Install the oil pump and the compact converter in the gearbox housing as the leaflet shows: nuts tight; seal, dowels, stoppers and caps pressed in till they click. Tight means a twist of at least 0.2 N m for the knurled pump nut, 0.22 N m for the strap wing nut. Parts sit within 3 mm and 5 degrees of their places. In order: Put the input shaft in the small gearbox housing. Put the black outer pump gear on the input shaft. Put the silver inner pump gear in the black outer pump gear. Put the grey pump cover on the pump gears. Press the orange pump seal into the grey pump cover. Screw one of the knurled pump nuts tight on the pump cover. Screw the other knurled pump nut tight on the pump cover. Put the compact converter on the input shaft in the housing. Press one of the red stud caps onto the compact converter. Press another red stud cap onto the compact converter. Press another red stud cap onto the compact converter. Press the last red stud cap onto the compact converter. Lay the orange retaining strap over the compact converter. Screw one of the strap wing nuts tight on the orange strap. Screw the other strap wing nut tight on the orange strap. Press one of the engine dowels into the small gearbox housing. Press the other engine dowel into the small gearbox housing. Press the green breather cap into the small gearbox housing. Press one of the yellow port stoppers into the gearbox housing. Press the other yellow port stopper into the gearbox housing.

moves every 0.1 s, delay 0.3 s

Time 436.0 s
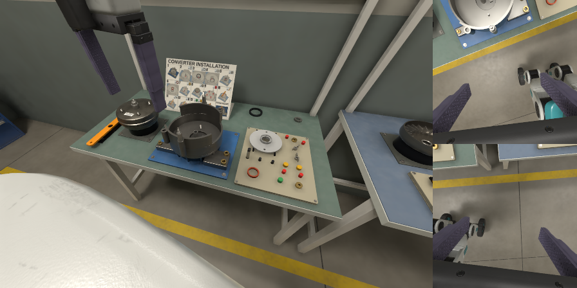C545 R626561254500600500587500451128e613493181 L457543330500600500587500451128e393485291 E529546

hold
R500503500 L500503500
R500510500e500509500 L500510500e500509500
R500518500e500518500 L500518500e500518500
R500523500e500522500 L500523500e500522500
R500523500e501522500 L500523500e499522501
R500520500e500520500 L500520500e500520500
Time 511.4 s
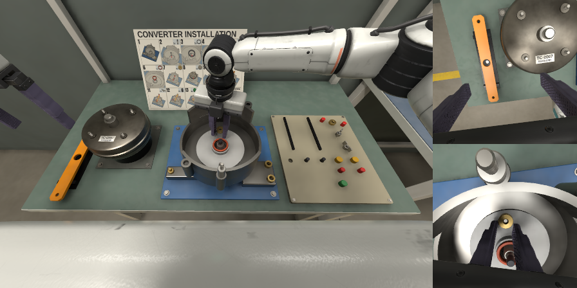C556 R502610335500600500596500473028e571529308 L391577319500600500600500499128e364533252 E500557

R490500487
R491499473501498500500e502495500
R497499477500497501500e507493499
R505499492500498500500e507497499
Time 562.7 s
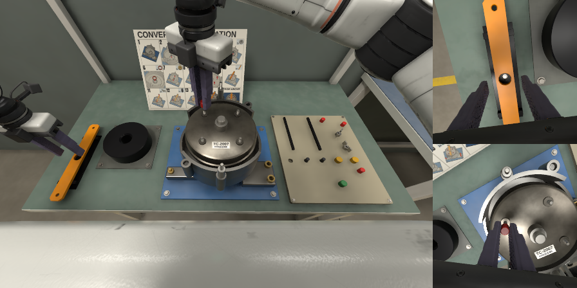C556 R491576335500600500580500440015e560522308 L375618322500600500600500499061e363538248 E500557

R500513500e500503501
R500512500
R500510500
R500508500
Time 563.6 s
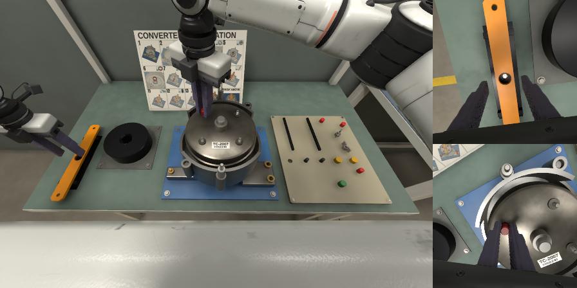C556 R491584335499600500580501440015e561526309 L375619322500600500600500499061e363538249 E500557

hold
R500500500500500500511
hold
hold
hold
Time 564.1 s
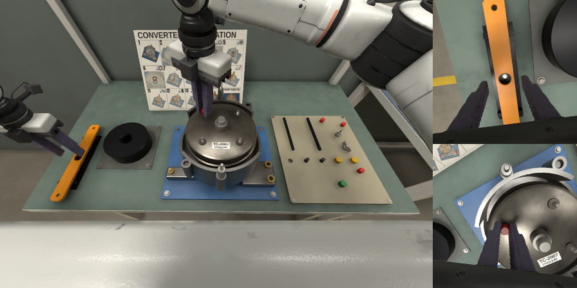C556 R491583335500600500580500440015e561525308 L375619322500600500600500499061e363538249 E500557

hold
hold
R500494500
R500483500
R502478501500499500500
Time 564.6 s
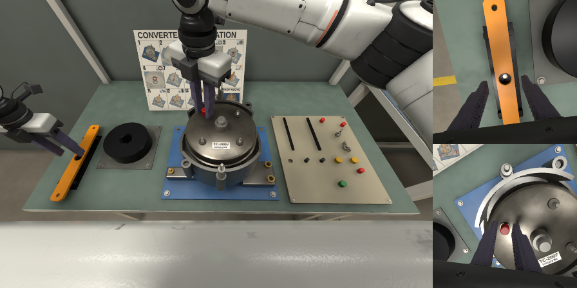C556 R491583335500600500580500440026e561525308 L375619322500600500600500499061e364538248 E500557

R506479502
R516486504500498500506
R530496507500495500500
R541504510500494500500
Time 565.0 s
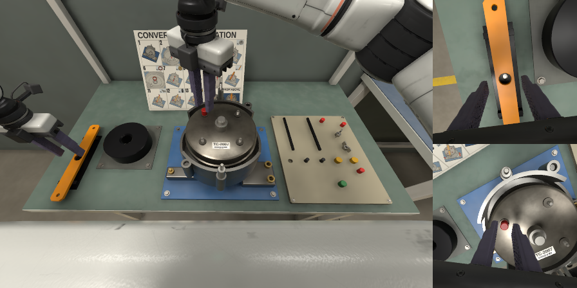C556 R492576335500600500581500441026e561523308 L375619322500600500600500499061e364538249 E500557

R547509512500493500500e538505495
R549512512500492499500e537505493
R549513512500493499500e536507491
R549514512499493500500e535508489
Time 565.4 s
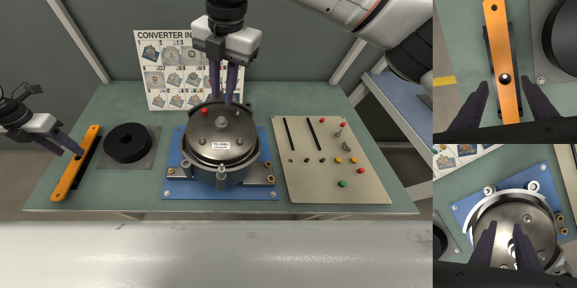C556 R506575339499600500585501447032e571522307 L375619322500600500600500499061e363538248 E500557

R549515512499493500500
R549515512500493499500
R549515512500493499500
R548515512500493500500
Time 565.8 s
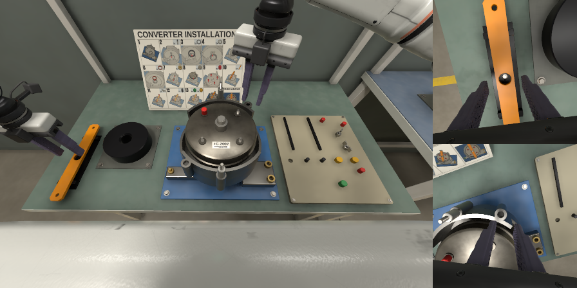C556 R528580344499600500590500457032e588525303 L375618322500600500600500499061e363538248 E500557

R548516512500492500500
R549516512500492499500
R548517512500493499500e519502486
R548517512501493500500
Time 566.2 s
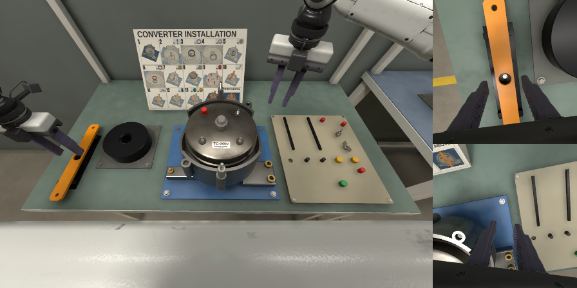C556 R550587349499600499595500468032e601529297 L375618322500600500600500499061e363538248 E500557

R548517512501493500500
R548518512500493499500
R547519512500493499500
R547520512501493500500
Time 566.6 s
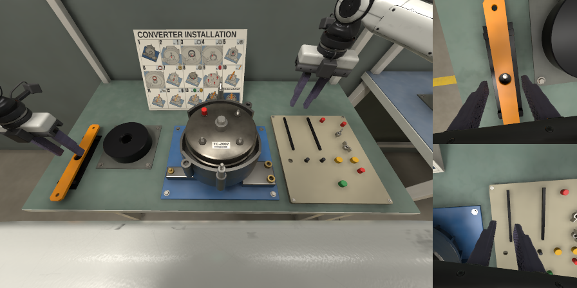C556 R572595354499600500598501479032e609532291 L375618322500600500600500499061e363538248 E500557

R547521512501493500500
R544524511500493499500
R541528511500494499500
R533528509501495499500
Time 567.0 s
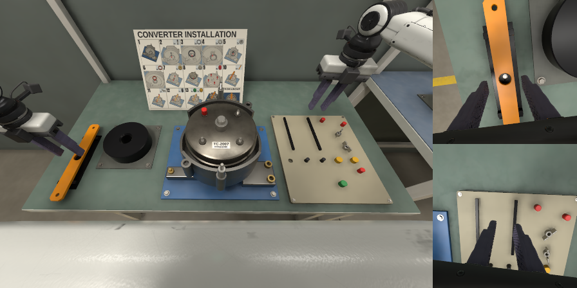C556 R593604360499600499599501490032e612535287 L375618322500600500600500499061e363538248 E500557

R520526505501497499500
R509518503
R503508502501499499500
hold
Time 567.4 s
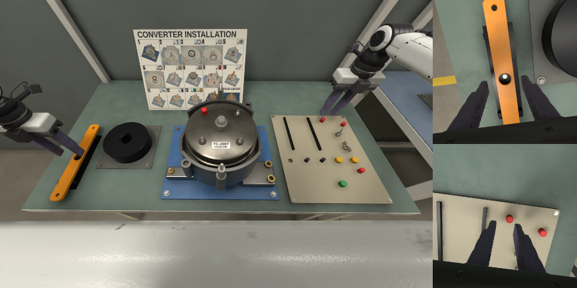C556 R609616363499600499600501498032e610540289 L375618322500600500600500499061e363538248 E500557

hold
R499509502e496501504
R499518503e493505505
R499518502e494507503
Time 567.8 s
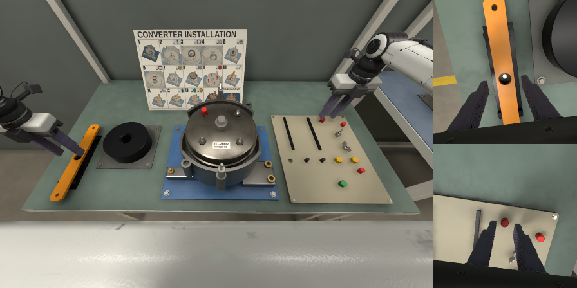C556 R611619364500600500600500500032e609542290 L375618322500600500600500499061e363538248 E500557

R500513500
R500506500
hold
hold
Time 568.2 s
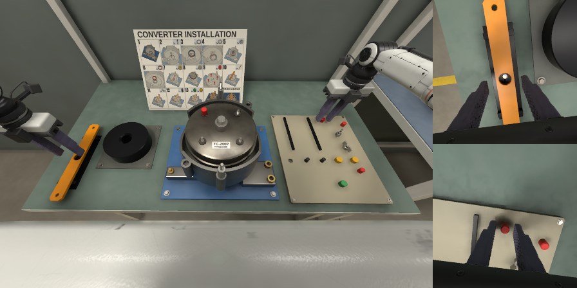C556 R610626365500600500600500499032e607544291 L375618322500600500600500499061e363538248 E500557

R500500500500500500476
hold
hold
hold
hold
